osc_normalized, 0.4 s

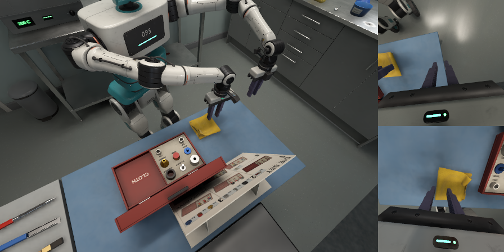R 482 76 62, -3 -7 -100, -36 -93 8, 38. L 568 302 112, -2 -4 -100, 36 93 -4, 24. Base. Camera 725 -428 783, -34 43 -83, 76 64 2

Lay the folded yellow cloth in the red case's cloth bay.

[0.032, 0.005, -0.112, 0.000, 0.000, -0.026, 0.34, 0.000, 0.000, 0.000, 0.000, 0.000, 0.000, 0.62, 0.000, 0.000, 0.000]
